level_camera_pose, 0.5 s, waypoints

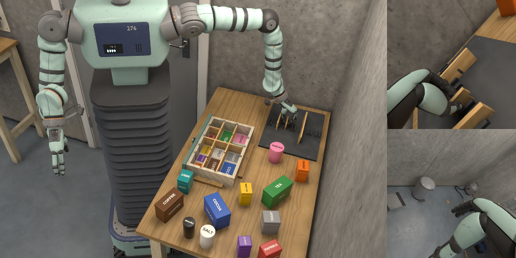R -408 871 794, 0 100 0, 8 0 -100, 81, tips 13 -10 103, 18 89 104, 3 90 105. L 434 1099 1251, 0 100 0, -93 0 36, 2, tips 13 -31 104, 18 -45 105, 3 -45 106. Base. Camera 1136, 0 68 74, 100 -1 0
R398718449500600500508500400081t500500500i500500500m500500500 L609775563500600500407500536002t500500500i500500500m500500500 B500500500

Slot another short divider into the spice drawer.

L608763563500600500407500537000t500492497i499504498m501505498
